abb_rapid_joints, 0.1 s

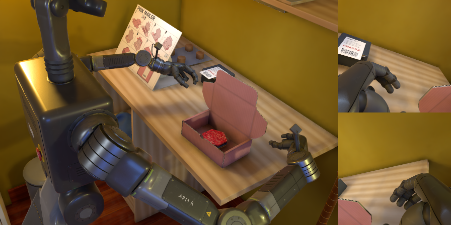R joints 46 38 -35 69 101 -46 16, 621 -198 1044, 2 88 -47, 100 -2 0, 39, tips 15 20 124, 21 74 125, 4 74 125, -13 75 122, -27 77 109. L joints 32 55 -35 91 91 -29 39, 568 254 1043, 22 -85 -47, -97 -25 0, 40, tips 15 -19 124, 24 -75 125, 6 -74 125, -10 -40 66, -21 -39 59. Torso joints 393. Base. Camera -185 -773 1797, 44 69 -58, 86 -51 4
T_ROB_R: MoveAbsJ [46.1,38.5,-35.4,68.5,101.2,-46.0,16.2], vmax, fine, tool0;
T_ROB_R: g_MoveTo 39.3;
T_ROB_R: Set_thumb [15.1,19.7,124.4];
T_ROB_R: Set_index [20.9,74.1,125.4];
T_ROB_R: Set_middle [3.7,74.0,124.9];
T_ROB_R: Set_ring [-12.8,75.2,122.0];
T_ROB_R: Set_little [-27.4,77.0,109.3];
T_ROB_L: MoveAbsJ [32.4,55.2,-34.8,90.7,91.3,-29.0,39.5], vmax, fine, tool0;
T_ROB_L: g_MoveTo 40.2;
T_ROB_L: Set_thumb [15.3,-19.3,124.4];
T_ROB_L: Set_index [23.7,-74.6,125.3];
T_ROB_L: Set_middle [6.0,-74.4,125.4];
T_ROB_L: Set_ring [-9.8,-40.1,66.4];
T_ROB_L: Set_little [-21.2,-38.7,59.3];
Set_torso [392.6];
Set_base [0.0,0.0,0.0];

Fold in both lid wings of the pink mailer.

T_ROB_R: MoveAbsJ [48.3,33.4,-35.3,62.5,103.6,-50.3,10.4], vmax, fine, tool0;
T_ROB_R: g_MoveTo 29.1;
T_ROB_R: Set_thumb [15.1,25.7,124.4];
T_ROB_R: Set_index [20.9,69.2,125.4];
T_ROB_R: Set_middle [3.7,70.1,124.9];
T_ROB_R: Set_ring [-12.8,69.4,122.0];
T_ROB_R: Set_little [-27.4,73.0,109.3];
T_ROB_L: MoveAbsJ [35.2,49.3,-34.5,85.0,96.8,-33.9,29.8], vmax, fine, tool0;
T_ROB_L: g_MoveTo 30.6;
T_ROB_L: Set_thumb [15.3,-24.2,124.4];
T_ROB_L: Set_index [23.7,-69.6,125.3];
T_ROB_L: Set_middle [6.0,-69.6,125.4];
T_ROB_L: Set_ring [-9.9,-40.0,66.8];
T_ROB_L: Set_little [-20.8,-38.9,58.9];
Set_base [0.0,0.1,0.0];
